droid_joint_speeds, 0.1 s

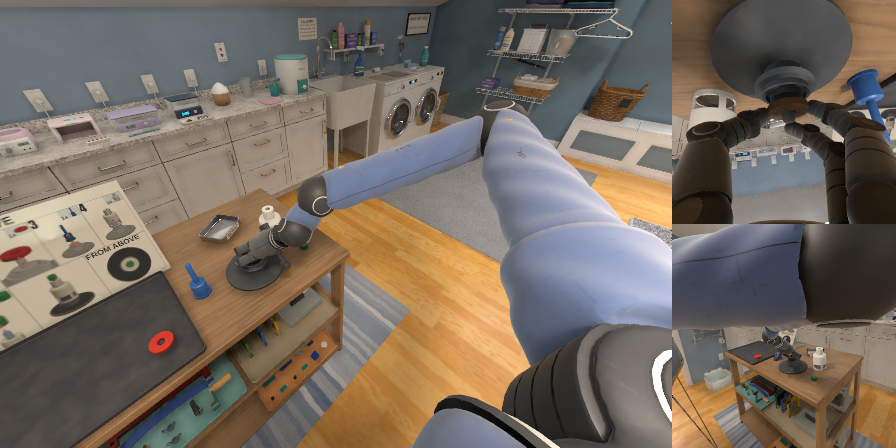R joints 94 45 -109 128 -37 -42 45, 741 -39 861, 63 39 -67, -40 90 15, 31, tips 0 -28 175, 15 38 178, -15 12 173. Torso joints 605. Camera 134 -42 1430, 69 -32 -65, -42 -91 0

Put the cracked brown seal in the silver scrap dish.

[0.17, -0.02, 0.02, 0.02, -0.16, 0.12, 0.20, 0.90, 0.000, -0.049, 0.023, 0.000, 0.031, 0.020, 0.000, 0.028, 0.011, 0.007]
